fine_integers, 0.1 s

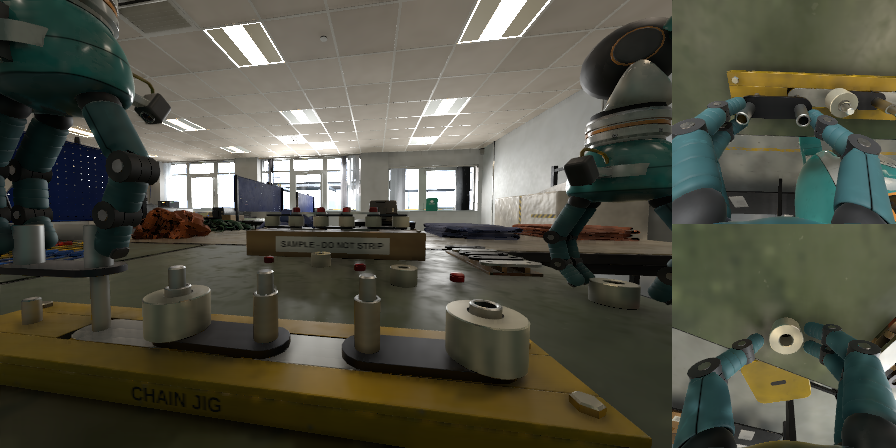R 454 -304 28, 0 -1 -100, 93 38 0, 44, tips 0 -31 145, 12 30 146, -12 30 146. L 349 195 87, 1 0 -100, -15 -99 0, 66, tips 0 34 146, 12 -50 146, -12 -49 146. Base. Camera 184 3 102, 100 3 -5, 3 -100 0
45434,-30367,2843,17490,26015,-43,4433,0,-3140,14520,1152,2999,14648,-1152,3007,14635,34878,19500,8735,-31296,2374,-159,6601,0,3381,14594,1152,-4958,14647,-1151,-4903,14620,0,0,0

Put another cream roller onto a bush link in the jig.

45419,-30343,2197,17484,26020,-31,4432,0,-3113,14515,1151,2983,14641,-1151,3017,14628,34869,19501,7477,-31299,2374,-171,5108,0,2154,14366,1151,-3956,14637,-1152,-4008,14617,-1,5,-1
